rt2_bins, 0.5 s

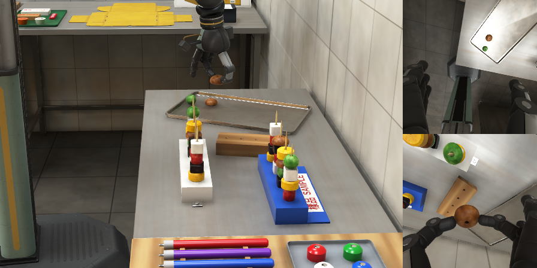R 479 -521 199, 12 7 -99, -37 93 2, 31, tips 0 -29 129, 23 85 141, 0 20 131, -23 85 141. L 483 -55 404, 0 0 -100, 0 -100 0, 126, tips 0 76 145, 23 -74 147, 0 -74 147, -23 -74 147. Base. Camera 111 -2166 717, 18 91 -37, 98 -19 0

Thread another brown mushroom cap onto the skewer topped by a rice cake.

0 86 48 139 128 129 170 222 128 128 128 128 128 128 128 128 128 128 128 128 128 128 128 128 128 128 0 128 128 128 128 128 128 128 128 128 128 128 128 128 128 128
